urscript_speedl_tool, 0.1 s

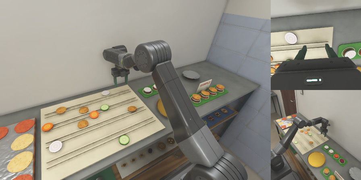R -81 524 771, 0 100 0, 87 0 49, 66. Base. Camera 601, 2 60 80, 100 -3 0

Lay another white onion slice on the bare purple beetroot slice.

speedl(in_tool([0.050, -0.222, 0.031, 0.00, 0.00, 0.00]), a=5)
rq_move(103)
set_base([0.000, 0.000, 0.00])
